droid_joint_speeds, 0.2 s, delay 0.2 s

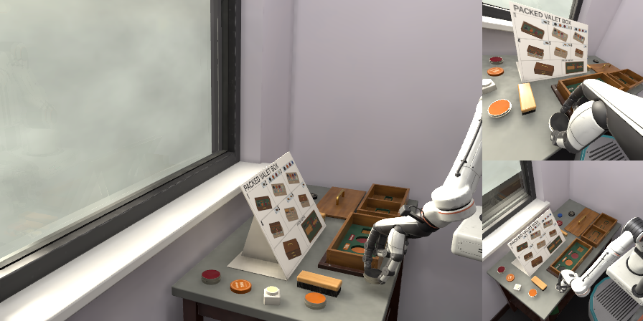R joints -82 26 112 -70 68 140, 300 502 62, 20 27 -94, 82 -58 0, 29, tips 21 31 177, 21 101 178, 9 62 90, -14 59 80, -31 59 73. Torso joints 468. Base. Camera -114 1665 703, 58 -77 -27, -80 -60 1

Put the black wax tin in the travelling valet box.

[0.41, -0.43, 0.44, -0.12, -0.39, -0.10, 0.89, 0.000, 0.000, 0.000, 0.000, 0.000, 0.000, 0.000, 0.000, 0.000, 0.000, 0.000, 0.000, 0.000, 0.000, 0.000, 0.000, 0.000, 0.000, 0.00]
